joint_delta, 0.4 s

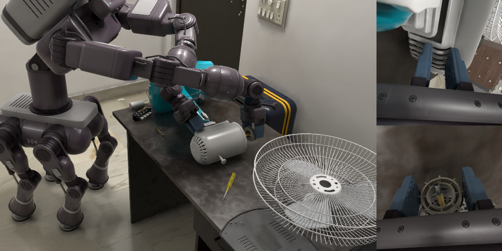R joints 134 36 -100 38 -92 74 -8, 988 -153 63, 17 -26 -95, 65 -70 30, 60. L joints 144 20 -106 83 -142 56 -7, 783 -240 101, 70 -34 -62, 43 -49 76, 22. Torso joints 8. Camera 998 -1502 893, -17 84 -52, 97 22 4

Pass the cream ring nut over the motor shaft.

R498481484463509582486497 L499499500499499500500494
